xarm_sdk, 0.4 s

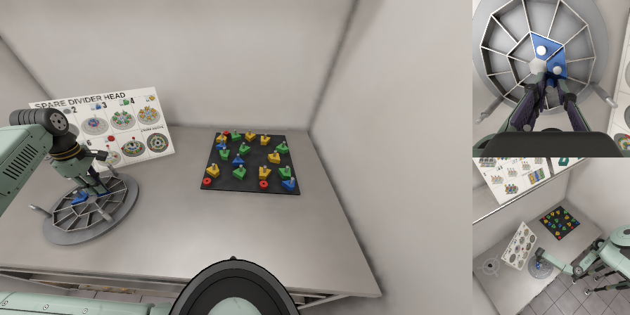R 580 468 63, -2 3 -100, 97 25 -2, 21. Base. Camera 239 -2 507, 73 -2 -68, -2 -100 0
arm.set_servo_cartesian([579.5, 467.7, 63.2, -179.1, -2.1, 104.4])
arm.set_gripper_position(147)
base.move(0.0, 0.0, 0.0)

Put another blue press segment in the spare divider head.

arm.set_servo_cartesian([579.4, 465.8, 92.3, -179.2, -2.0, 104.4])
base.move(0.0, 0.1, 0.0)
